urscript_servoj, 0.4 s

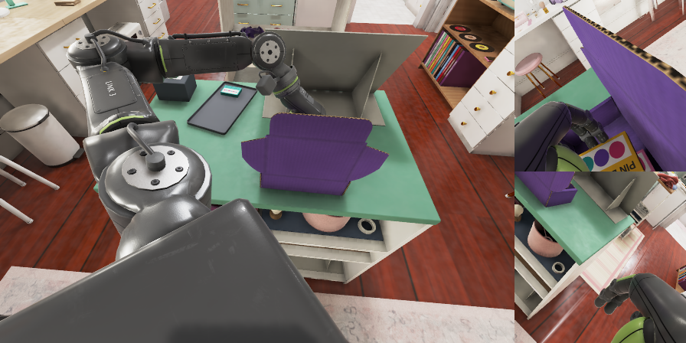R joints 97 57 -84 93 112 -69 -30, 498 -216 912, 0 -1 -100, 41 91 -1, 66, tips 15 6 124, 24 88 126, 6 87 125, -10 40 66, -22 39 60. L joints 78 94 -78 118 115 -59 -24, 354 329 841, -13 -13 -98, -71 70 0, 45, tips 15 -16 124, 23 -75 125, 6 -76 125, -10 -43 56, -22 -41 51. Torso joints 263. Base. Head 58 52. Camera 60 64 1230, 33 52 -79, 85 -53 0
servoj([1.6859, 0.9905, -1.4658, 1.6290, 1.9581, -1.2094, -0.5309]) # right
rq_move(79) # right
set_thumb([0.015, 0.006, 0.124]) # right
set_index([0.024, 0.088, 0.126]) # right
set_middle([0.006, 0.087, 0.125]) # right
set_ring([-0.010, 0.040, 0.066]) # right
set_little([-0.022, 0.039, 0.060]) # right
servoj([1.3698, 1.6381, -1.3607, 2.0542, 2.0005, -1.0367, -0.4129]) # left
rq_move(136) # left
set_thumb([0.015, -0.016, 0.124]) # left
set_index([0.023, -0.075, 0.125]) # left
set_middle([0.006, -0.076, 0.125]) # left
set_ring([-0.010, -0.043, 0.056]) # left
set_little([-0.022, -0.041, 0.051]) # left
set_torso([0.263])
set_base([0.000, 0.000, 0.0000])
set_head([1.0125, 0.9085])

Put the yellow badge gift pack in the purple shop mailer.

rq_move(80) # right
set_index([0.024, 0.087, 0.126]) # right
set_little([-0.021, 0.039, 0.060]) # right
servoj([1.2882, 1.6062, -1.4248, 2.0420, 1.9542, -0.9100, -0.4519]) # left
rq_move(176) # left
set_thumb([0.016, -0.034, 0.121]) # left
set_index([0.023, -0.066, 0.123]) # left
set_middle([0.006, -0.068, 0.123]) # left
set_ring([-0.010, -0.043, 0.055]) # left
set_little([-0.021, -0.040, 0.052]) # left
set_base([0.000, 0.000, -0.0001])
set_head([1.0115, 0.9085])
